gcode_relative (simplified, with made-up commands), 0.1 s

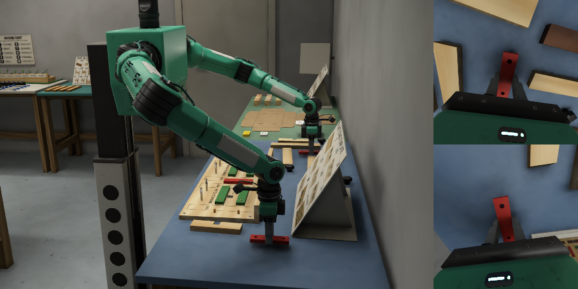R 521 -449 29, 1 0 -100, 0 100 0, 28. L 645 411 25, 0 -1 -100, 5 -100 1, 28. Base. Camera 617 -1685 681, -18 94 -29, 98 18 -3

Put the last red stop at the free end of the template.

T1 G91 G1 X-12.4 Y13.9 Z16.1 A0.0 B0.0 C0.0 S14.7
T2 G91 G1 X-18.3 Y-8.7 Z14.2 A0.1 B0.1 C-0.3 S15.6
